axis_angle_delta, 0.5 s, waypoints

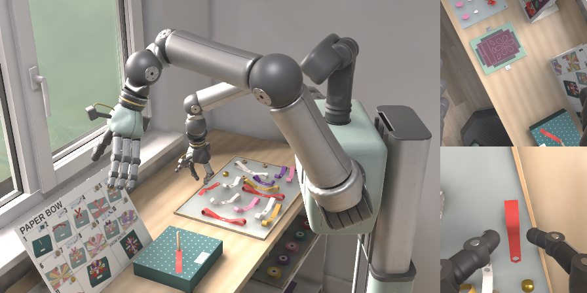R 418 -588 73, -6 -8 -100, 77 -64 1, 25, tips 0 -23 145, 23 103 129, 0 20 147, -23 100 131. L 589 196 551, 37 23 -90, 52 -85 0, 126, tips 0 76 145, 23 -74 147, 0 -74 147, -23 -74 147. Base. Camera 339 1317 1167, 0 -89 -45, -100 0 -1

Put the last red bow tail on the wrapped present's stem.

right position: -0.9 -1.4 -1.1; rotation: -0.39 0.10 -0.91 1.1; gripper: 2.6; thumb: 0.0 0.0 0.0; middle: 0.0 0.0 0.0; ring: 0.0 0.3 -0.3
left position: 0.0 0.0 0.0
base: 0.0 0.0 0.0
